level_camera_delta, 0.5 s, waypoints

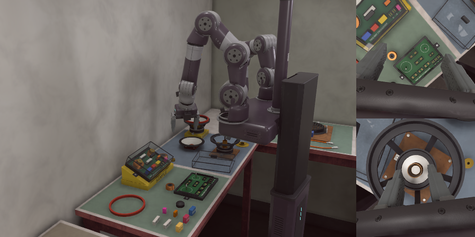R 262 721 1793, -40 91 -10, -24 -1 97, 41. L 19 547 1473, -7 93 35, 98 1 18, 94. Base. Camera 828, -1 32 95, 100 2 0

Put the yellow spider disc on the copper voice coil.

R545458548500535498519 L501500500500500500500 B500500500
